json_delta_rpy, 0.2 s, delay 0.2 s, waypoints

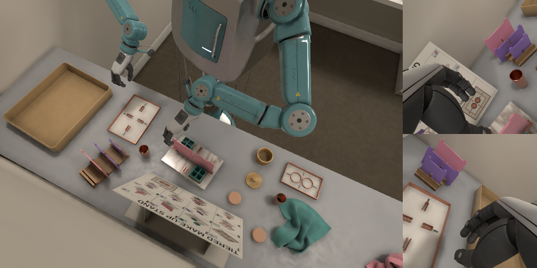R 371 -180 154, 0 1 -100, 100 0 0, 20, tips 15 30 124, 24 64 125, 7 64 125. L 399 180 215, -1 0 -100, -100 0 1, 56, tips 15 -11 125, 24 -82 126, 6 -82 125. Base. Camera 644 483 1009, -35 -28 -90, -71 70 6

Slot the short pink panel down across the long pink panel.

{"right": {"position": {"x": -0.5, "y": 0.3, "z": 0.1}, "grip": 0.21, "thumb": {"thumb_x": 0.0, "thumb_y": -0.2, "thumb_z": 0.0}, "index": {"index_x": 0.0, "index_y": 0.1, "index_z": 0.0}, "middle": {"middle_x": 0.0, "middle_y": 0.7, "middle_z": 0.0}}, "left": {"position": {"x": 0.1, "y": 0.0, "z": 0.2}, "rotation": {"roll": -0.1, "pitch": -0.3, "yaw": -0.8}, "thumb": {"thumb_x": 0.0, "thumb_y": -0.1, "thumb_z": 0.0}, "index": {"index_x": 0.0, "index_y": -0.6, "index_z": 0.0}, "middle": {"middle_x": 0.0, "middle_y": -0.5, "middle_z": 0.0}}, "base": {"forward": 6.6, "left": -30.9, "turn_left": -13.3}}
